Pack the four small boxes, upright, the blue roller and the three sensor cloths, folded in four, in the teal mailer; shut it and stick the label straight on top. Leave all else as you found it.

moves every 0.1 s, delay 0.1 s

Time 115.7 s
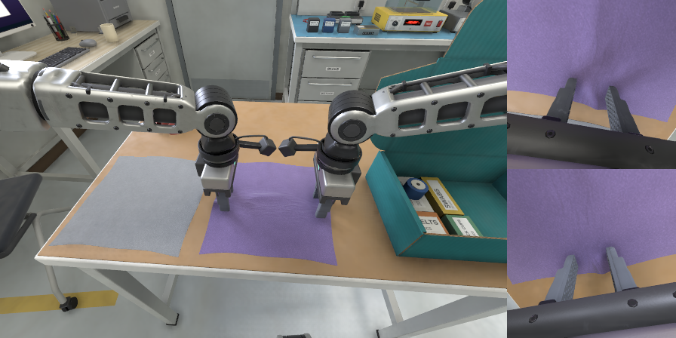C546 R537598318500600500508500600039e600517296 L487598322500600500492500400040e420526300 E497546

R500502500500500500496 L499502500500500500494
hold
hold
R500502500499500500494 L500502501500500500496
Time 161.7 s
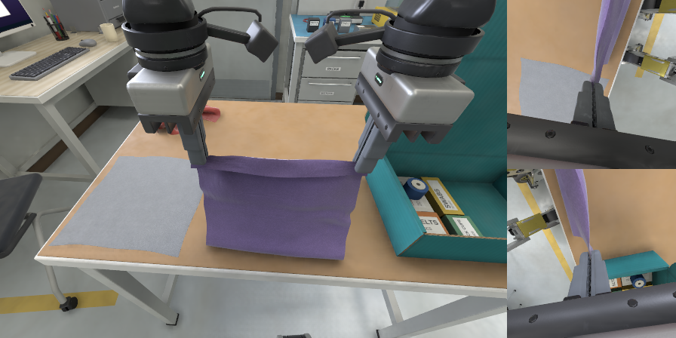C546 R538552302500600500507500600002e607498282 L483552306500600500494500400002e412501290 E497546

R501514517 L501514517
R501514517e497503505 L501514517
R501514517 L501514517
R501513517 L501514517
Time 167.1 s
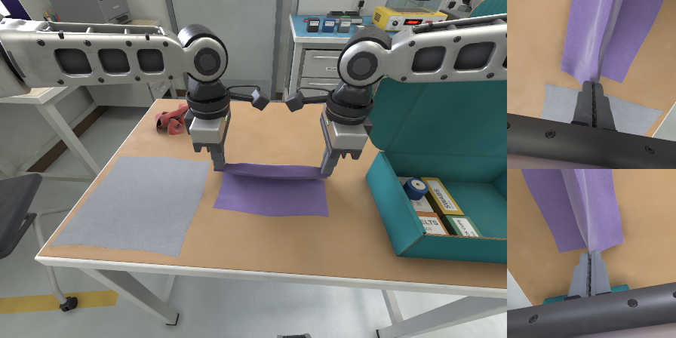C546 R539582328500600500506500600002e600511294 L484582331500600500494500400002e419518299 E497546

R500512490 L500513490e497502499
R500512490e501501499 L499512490
R500510492 L500509491
R499506494 L500507494
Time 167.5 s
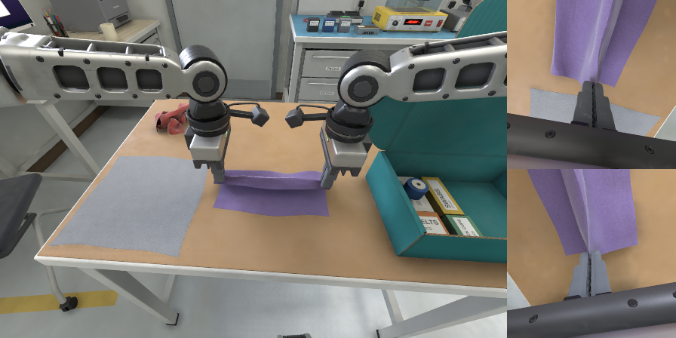C546 R539586324500600500506500600002e601512293 L483586327500600500494500400002e418519298 E497546

R500503497 L500504497
hold
hold
hold
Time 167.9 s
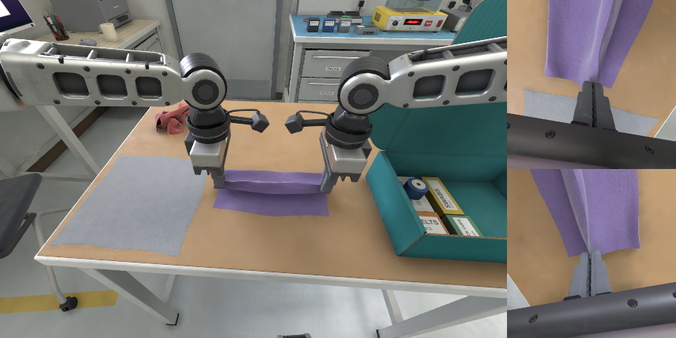C546 R539588322500600500506500600002e602513293 L483588326500600500494500400002e418520298 E497546

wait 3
R500501498 L500501499
R500503495 L500502498
R500504493 L500503496
R500504492 L500504495
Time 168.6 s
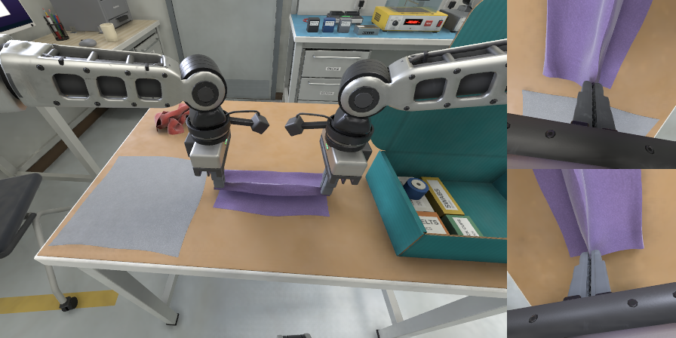C546 R539589321500600500506500600002e602513293 L483589325500600500494500400002e417520298 E497546

R500506493 L500506497
R500507497 L500507499
R500508500 L500508501
R500509502 L500509502
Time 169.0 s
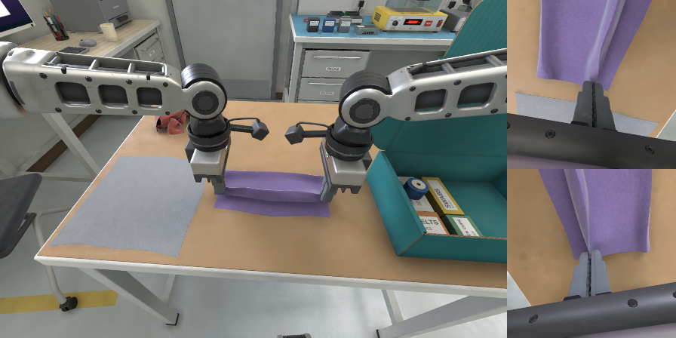C546 R539591319500600500506500600002e602514293 L483592324500600500494500400002e417522298 E497546

R500509502 L500509502
R500508502 L500509502
R500507502 L500508502
R500507502 L500507502
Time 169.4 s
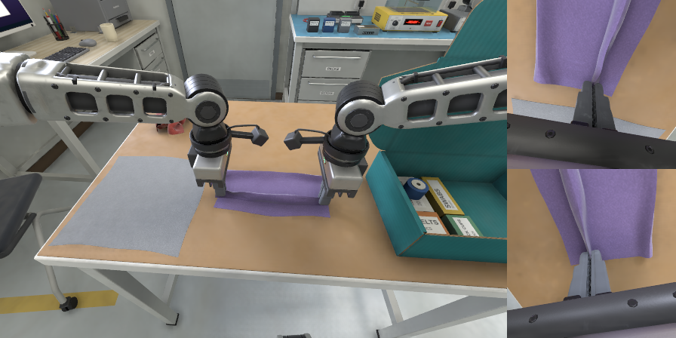C546 R539595320500600500506500600002e602516294 L483596325500600500494500400002e418524299 E497546

R500506502 L500505502
R500507501 L500504501
L500503501
hold
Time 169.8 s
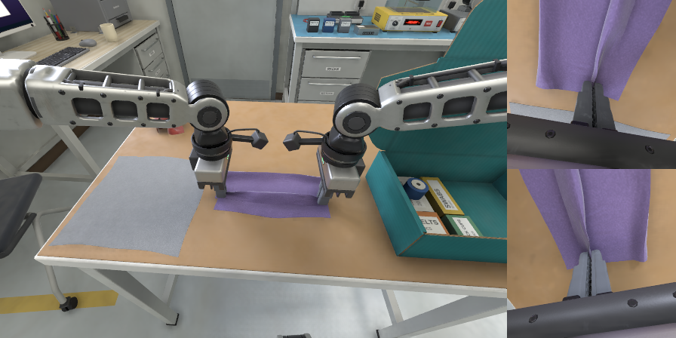C546 R538597321500600501506499600004e601517295 L483598325500600500494500400002e418525299 E497546

hold
hold
R501502497499500500506 L500501499500500500507
R501502496499500500511 L500501497500500500512
R500501496500500500500 L500501496
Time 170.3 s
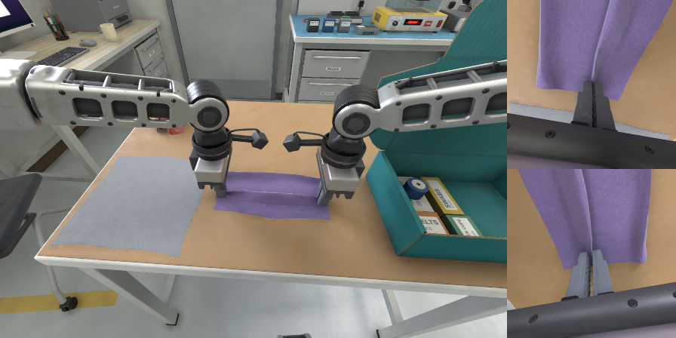C546 R539597320500600500506500600009e601517295 L484598325500600500494500400008e418525299 E497546

R499500496500500500506 L500501496500500500506
R500500497 L499501497
R500500497500500500506 L499501497500500500506
R500500497 L500501496
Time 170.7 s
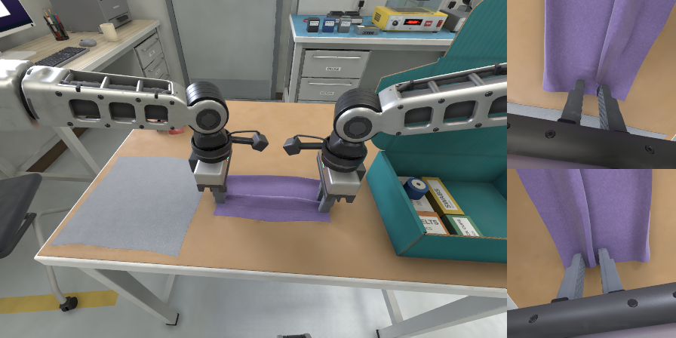C546 R539597318500600500506500600020e602517294 L483598324500600501494501400020e418525299 E497546

R500500497 L500501496
hold
hold
L500501499
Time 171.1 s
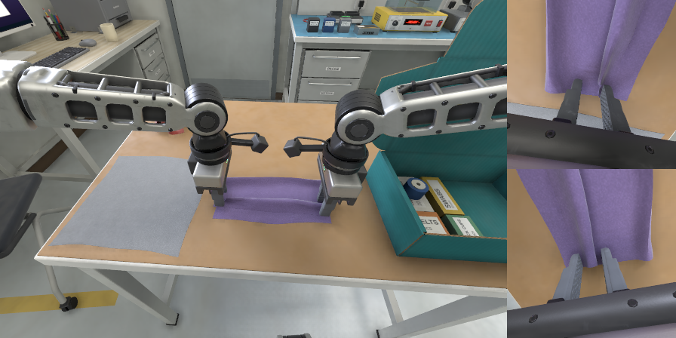C546 R539597317500600500506500600026e602517294 L483598322500600501494501400026e417525299 E497546

hold
hold
hold
R500502500 L500502500
R500503500 L500504500
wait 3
L500504499499500500500
R500503500499500500505 L500504499498500500505
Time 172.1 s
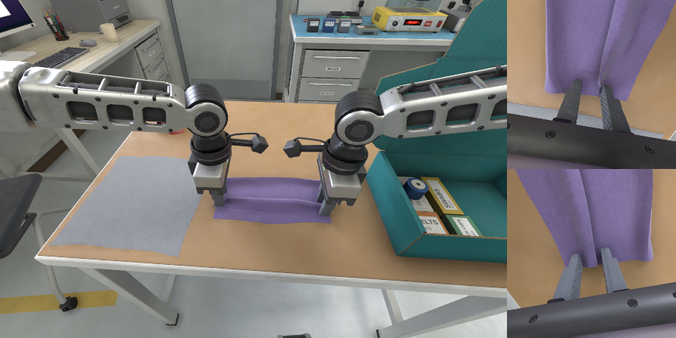C546 R538598317500600500506500600026e602517294 L483598323500600501494501400026e417525299 E497546

R500503499 L500504498e503498501
R500503497500500500507 L499503497499500501505
R500503496 L499503496
R500502497499500500506 L499503496500500500506
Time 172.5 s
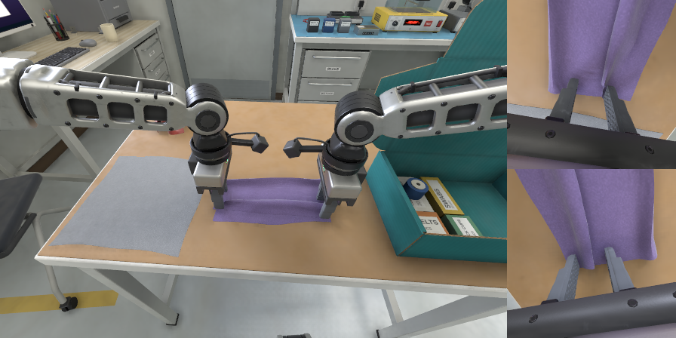C546 R538598317500600500506500600036e602517294 L483598322500600499494499400035e418524299 E497546

R500502496 L499503496
R500503496499500500505 L499503497500500500505
R500503496e500498500 L499503497
R500503497499500500504e500497500 L500503497500500500504
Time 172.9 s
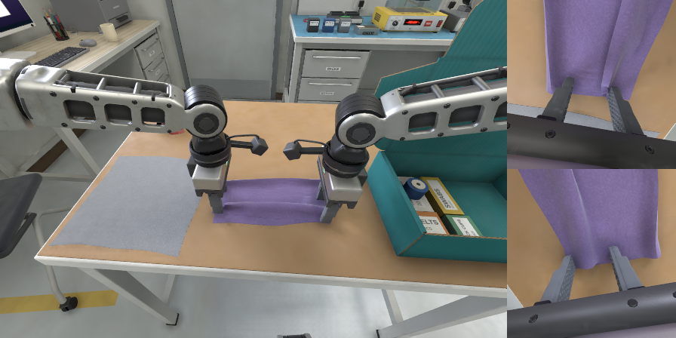C546 R538598316500600500506500600047e602517294 L483598321500600499494499400046e417524299 E497546

R500503496 L500503496
hold
L499503498
R500503498
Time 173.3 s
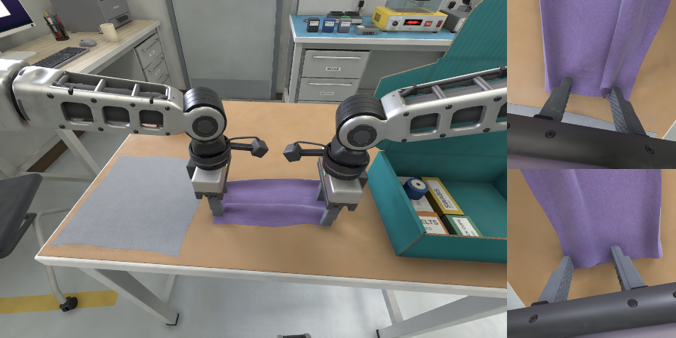C546 R538598315500600500506500600051e602516294 L483598320501600500494500400050e417524299 E497546

hold
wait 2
R501499499 L499499499
R501495499 L499495499
R500489499500500500500 L500489500
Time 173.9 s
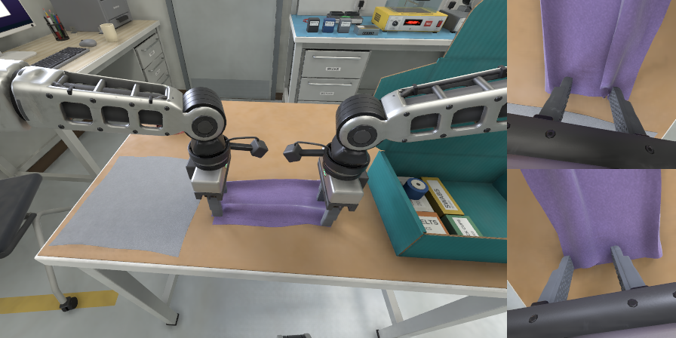C546 R538598315500600500506500600051e602516294 L483598320501600500494500400050e416524299 E497546

R500485500 L499484500501500500500
R501482500 L494480500
R503480500 L489477499
R505478500 L485474499
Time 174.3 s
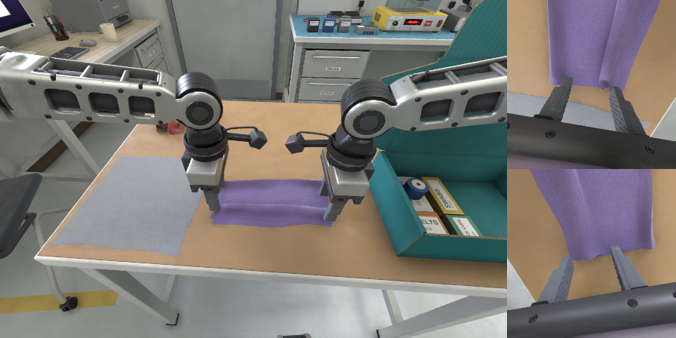C546 R539591314500600500506500600051e603514292 L482591319500600500494500400050e415521297 E497546

R505479501 L483474498
R504483501 L485478499
R503488500 L490485500
R502494500 L495493500
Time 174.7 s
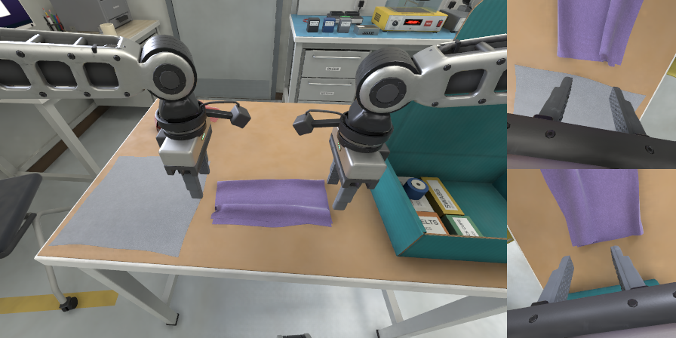C546 R541582314500600500506500600051e606511289 L475580319501600500494500400050e408516293 E497546

L498498500
hold
hold
R498500501500504500500e497496501 L498500500
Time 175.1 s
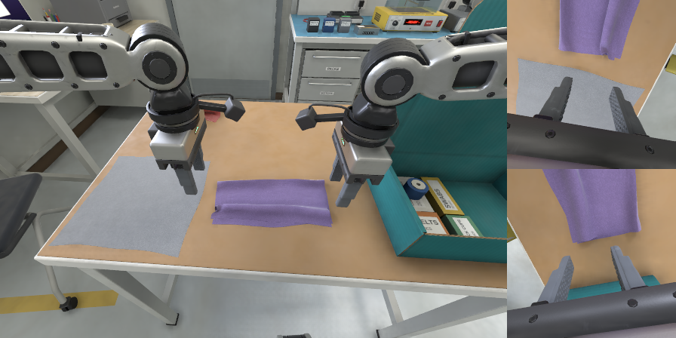C546 R541581314500600500506500600051e607510288 L474578319501600500494500400050e407516292 E497546

R495501502500507500500 L495500500
R493502502500510500500 L492499501e495496496
R491503502500513500500 L490498501
R490502502500515500500 L489498500
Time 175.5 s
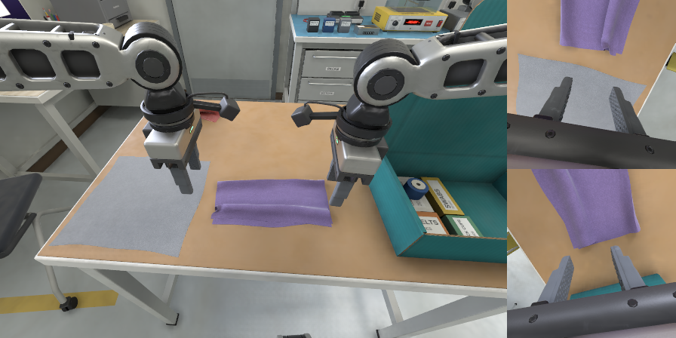C546 R539581315500600500518500598051e605509289 L471578319500600500494500400050e406515291 E497546

R490502502500515500500 L489499500
R490502503500515500500 L489499501
R490502503500515500500 L490498501
R490502502500515500500 L489498501
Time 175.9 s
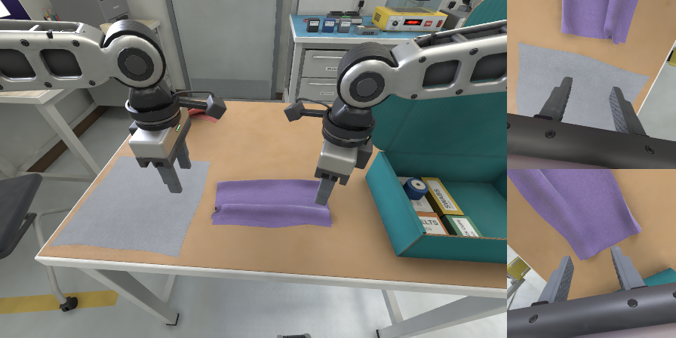C546 R534582316500600500541500591051e600509293 L466577319501600500494500400050e402515288 E497546

R490502502500515500500 L489498501
R490502502500514500500 L489499501
R490502502500514500500e489496505 L489499500
R490502503500515500500e489495505 L489498500
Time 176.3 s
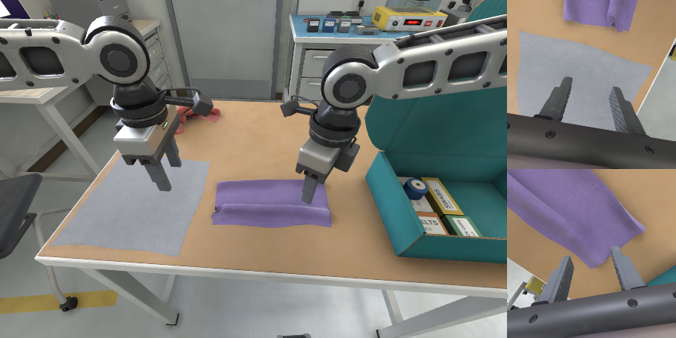C546 R530583317500600500560500580051e596508295 L462577319501600500494500400050e398516286 E497546

R490502503501515500500 L489498501
R490503502500515500500 L489498501
R490503502500515500500 L489499501
R490502502500514500500 L490498501
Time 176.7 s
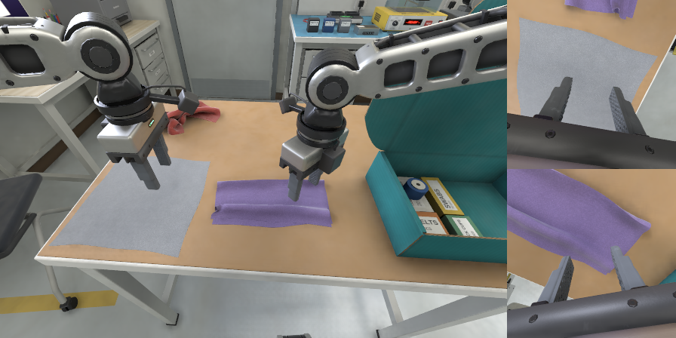C546 R526584318500600500575500566051e592507298 L457576320501600500494500400050e395516283 E497546

R490502502500514500500 L489498501
R490502503500515500500 L489498500
R490502503500515500500 L489499500
R490502502500514500500 L489499501
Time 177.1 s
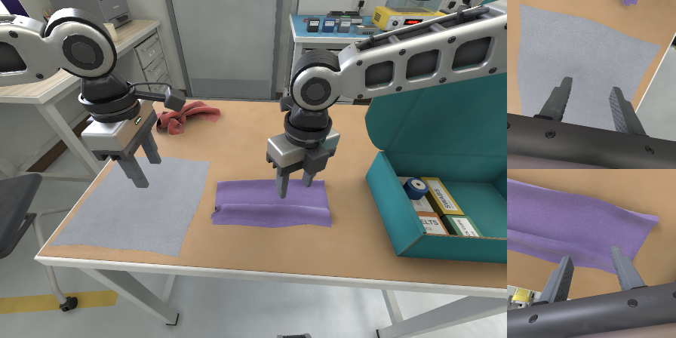C546 R521585319500600500590500544051e587507300 L452575320501600500494500400050e392516280 E497546

R490502502500514500500e489496503 L489499501
R490502502500515500500 L489498501e496497494
R490502503501515500500 L489498501
R490502503500515500500 L489498501
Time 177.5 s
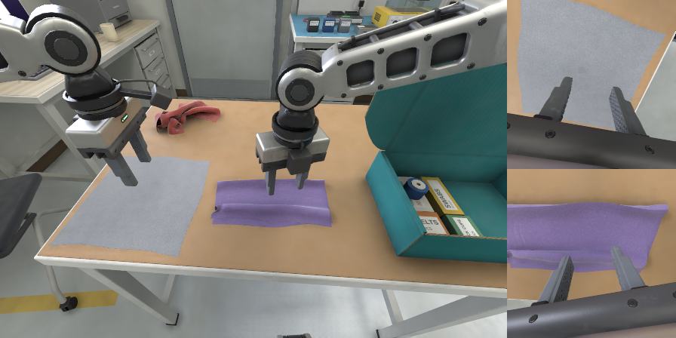C546 R516586320500600500597500523051e582506302 L447574320500600500494500400050e390516277 E497546

R490502502500514500500 L489499500
R491503502500513500500 L488498501
R492504502500512500500 L486498501
R496508501500507500500 L481499501
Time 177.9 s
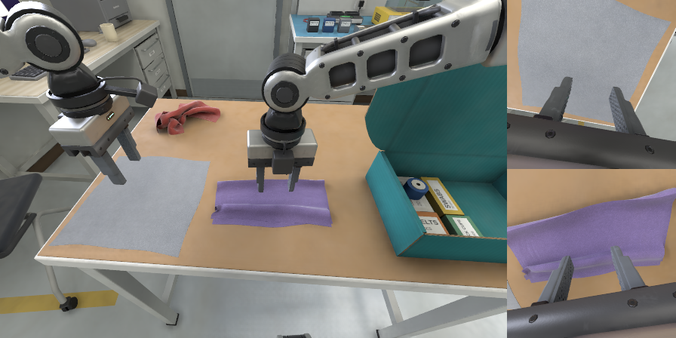C546 R512587321500600500600500502051e577506304 L442573321501600500494500400050e387517274 E497546

R499511500 L476500501
R500513500 L474501502
R500513500 L474500502
R500512500 L475500502
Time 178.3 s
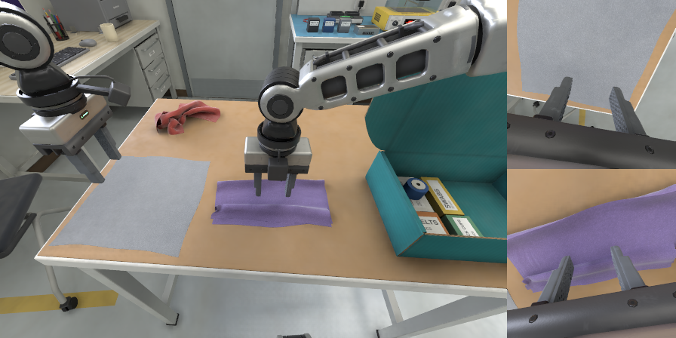C546 R512592322500600500600500498051e576508305 L431573321501600500494500400050e383519268 E497546

R500511500 L478500501
R500510500 L484500501
R500509500 L491500501
R500507500 L495500500500500501500
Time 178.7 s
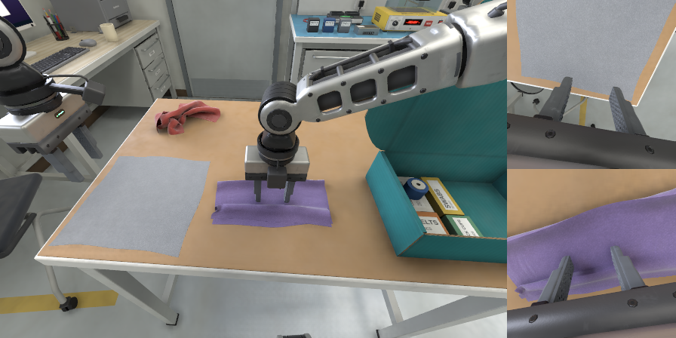C546 R511597321500600500600500498051e575511306 L423573322501600500494500400050e380520264 E497546

R500505500e498498500 L497500500
Re498498500
hold
hold
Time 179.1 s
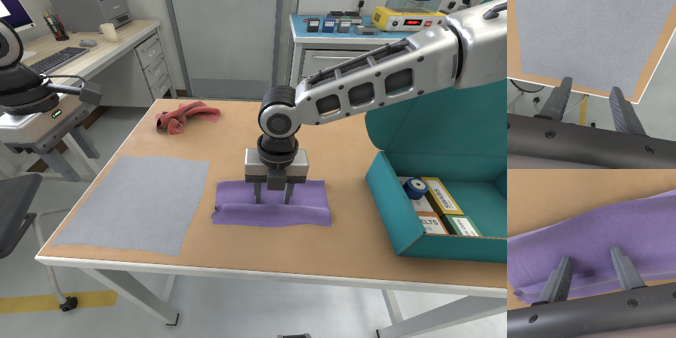C546 R511598322500600500600500498051e574511306 L422573322500600500494500400050e380520263 E497546

R500503500500501500490
R500503500500501500490
hold
hold
R501503500500500500493
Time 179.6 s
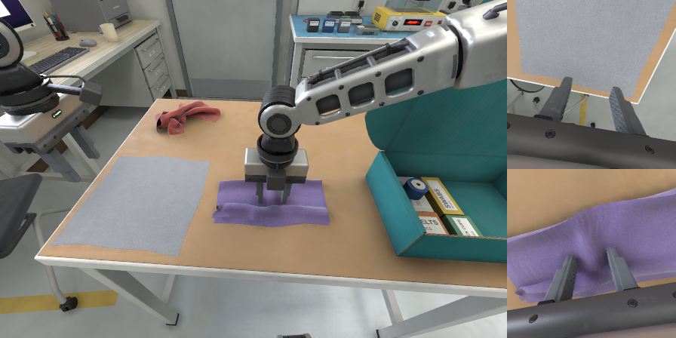C546 R511598322500600500600500497041e574511306 L422573322500600500494500400050e380520263 E497546

hold
hold
hold
R501503499499500500493
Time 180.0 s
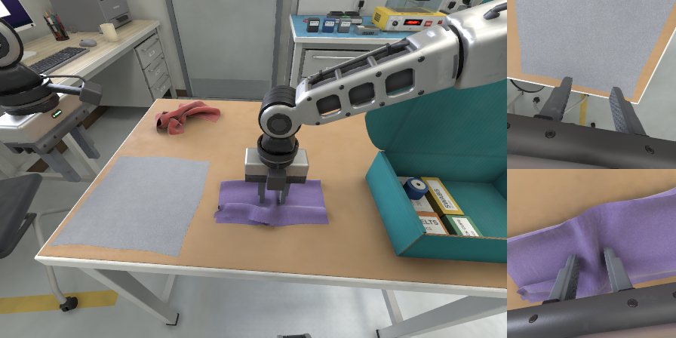C546 R511598322500600501600500497034e574511306 L422573322500600500494500400050e380520263 E497546

hold
hold
hold
R500503500500500499490
R500503500500500499490
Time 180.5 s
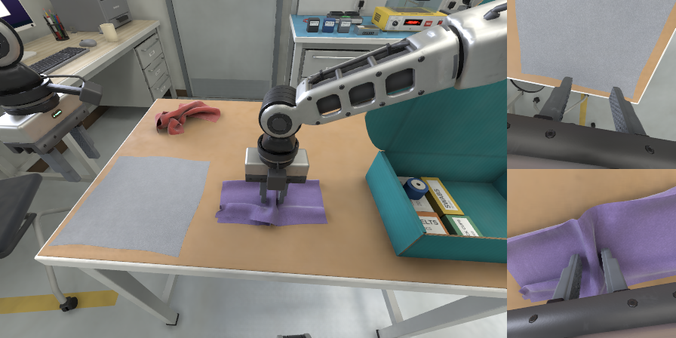C546 R511598322500600500600500497027e575511306 L422573322500600500494500400050e380520263 E497546

R501503500500500500504
hold
R501503499499500500490
R500503499499500500490
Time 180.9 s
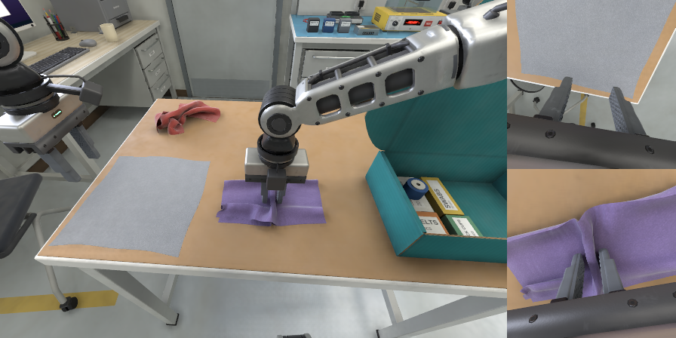C546 R511598322500600500600500497021e574511306 L422573322500600500494500400050e380520263 E497546

hold
hold
R501503500500500500494
R501503500500499500494
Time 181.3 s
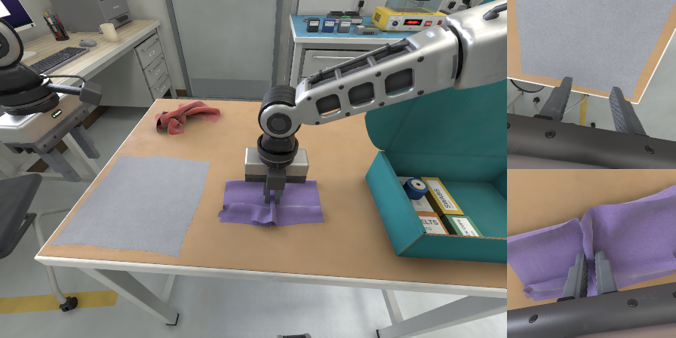C546 R511598322500600500600500497012e574511306 L422573322500600500494500400050e380520263 E497546

R500503499500500499495
R500503499
hold
hold
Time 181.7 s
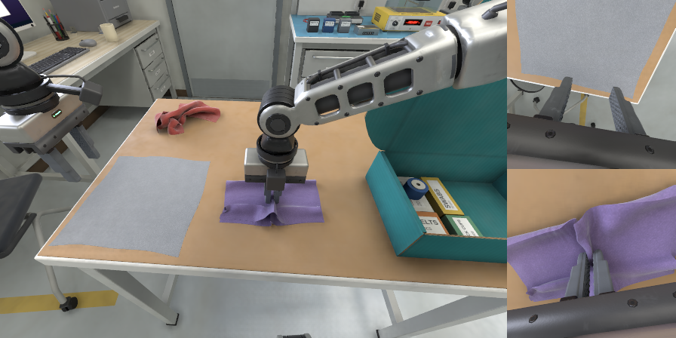C546 R511598322500600500600500497007e574511306 L422573322500600500494500400050e380520263 E497546

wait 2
R500500500
R500496500
R500490500 L499500500
R500485499
R500482499 L500500500
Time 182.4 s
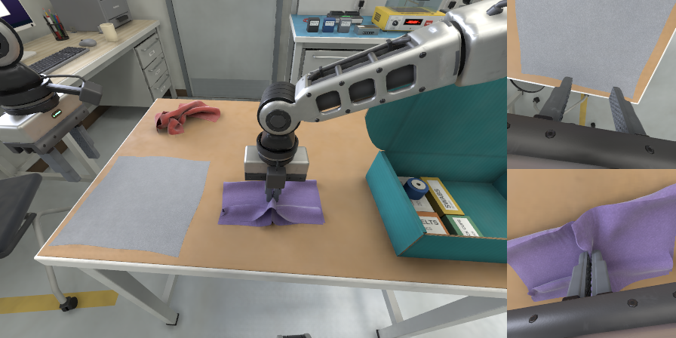C546 R511596322500600500600500497004e574510306 L422573322500600500494500400050e380520263 E497546

R500482500
R500481500499499500490
R500479501
R500478500500500500500e503487494
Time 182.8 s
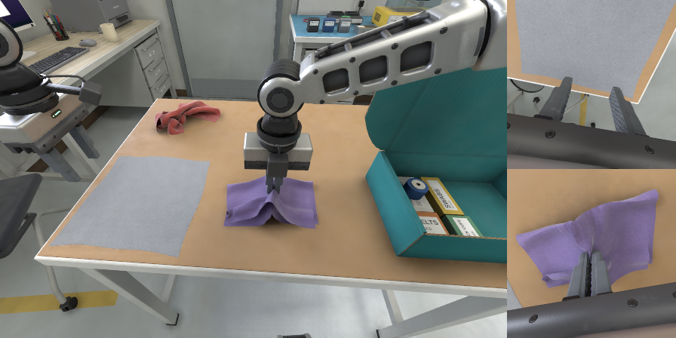C546 R511589321500600500600500497004e576506304 L422573322500600500494500400050e380520263 E497546

R500479500e502487494 Le500497500
R500479500
R500479500
R502479499500501500500
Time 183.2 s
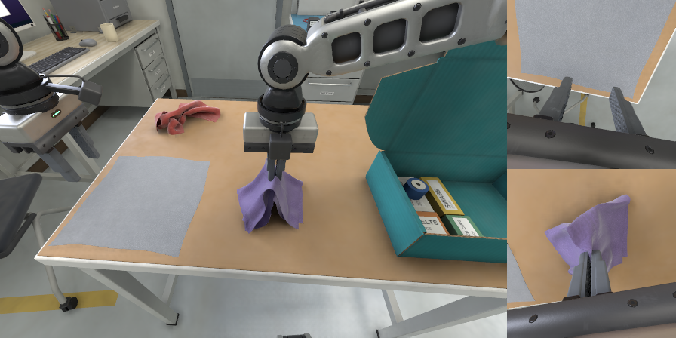C546 R511578322500600500600500498003e577501302 L422573322500600500494500400050e380520263 E497546

R503479498500502500500
R504480498500502500500
R505480497500502500500
R504484498
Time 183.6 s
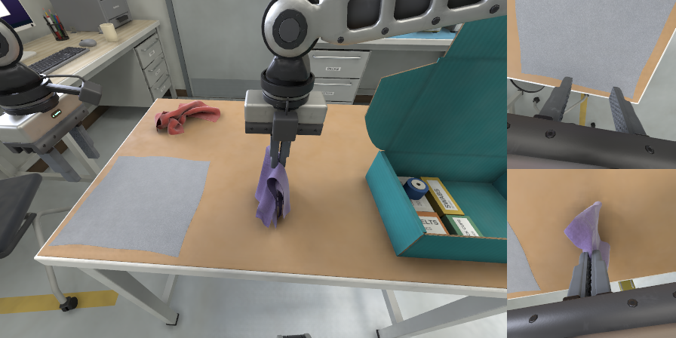C546 R513568321500600500600500496003e580498299 L422573322500600500494500400050e380520263 E497546

R503489498500501500500
R501495499
R500498500
hold
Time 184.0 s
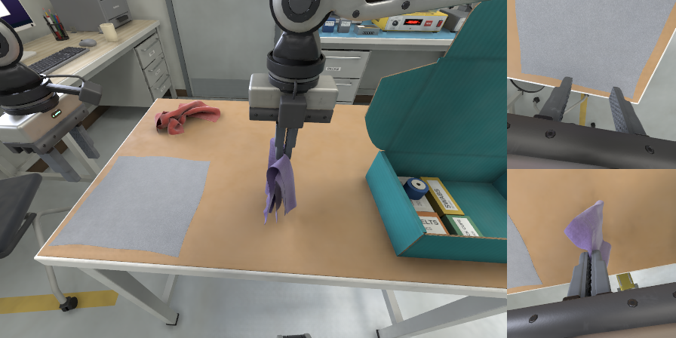C546 R514563320500600500600500494003e581496297 L422573322500600500494500400050e380520263 E497546

hold
hold
hold
hold
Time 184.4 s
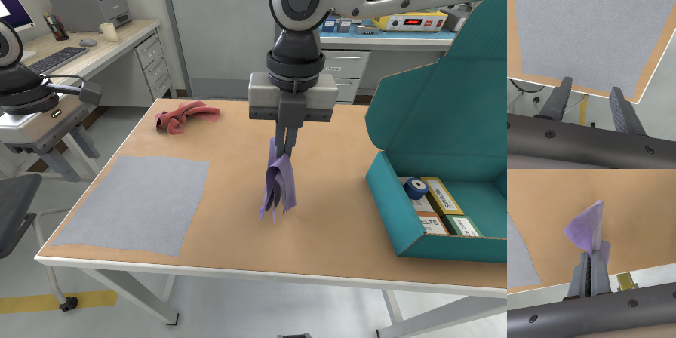C546 R514563320500600500600500494003e581496297 L422573322500600500494500400050e380520263 E497546

hold
hold
hold
hold
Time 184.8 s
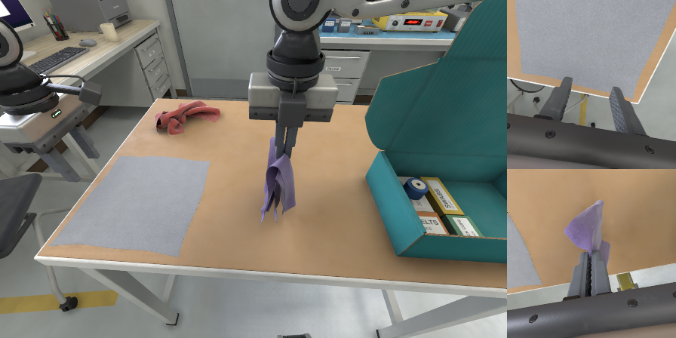C546 R514563320500600500600500494003e581496297 L422573322500600500494500400050e380520263 E497546

hold
hold
hold
hold
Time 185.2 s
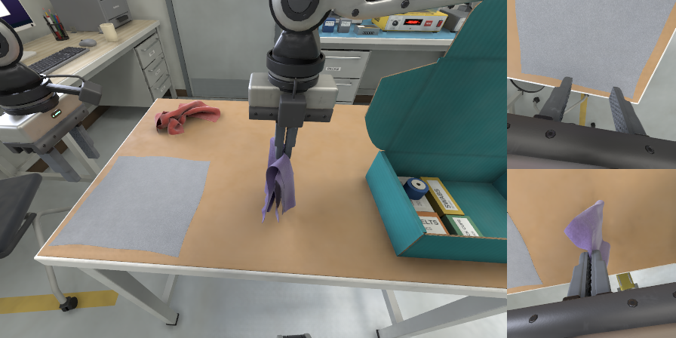C546 R514563320500600500600500494003e581496297 L422573322500600500494500400050e380520263 E497546

R505495500e504495496
R511489499
R517483498
R521478498
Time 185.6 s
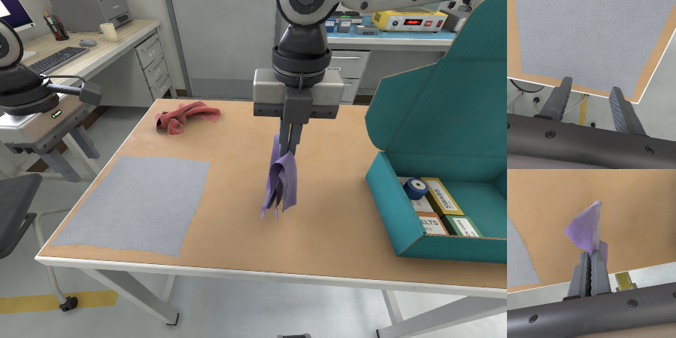C546 R516561320500600500600500494003e583495296 L422573322500600500494500400050e380520263 E497546

R522476497
R522476497
R523477498
R524479498
